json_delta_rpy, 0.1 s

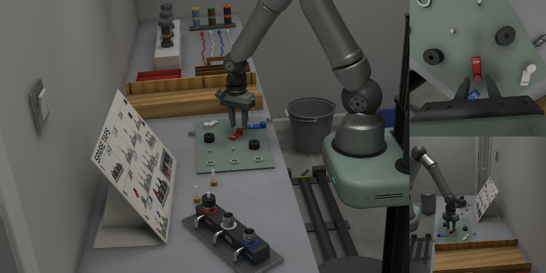R 391 -211 843, 0 0 -100, 80 -60 0, 36. Base. Camera 488 1516 1710, 1 -89 -46, -100 3 -8

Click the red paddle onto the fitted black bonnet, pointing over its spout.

{"arm": {"position": {"x": -0.2, "y": 0.0, "z": -4.1}}}
